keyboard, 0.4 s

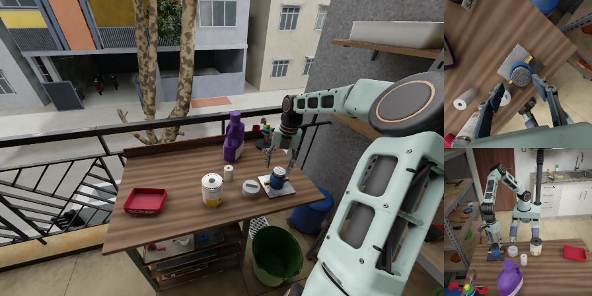R 241 511 551, -1 100 0, 92 1 -38, 74. Base. Camera 642, 0 60 80, 100 0 0

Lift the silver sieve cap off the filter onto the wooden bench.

> d12 f1 w3 q1 x1
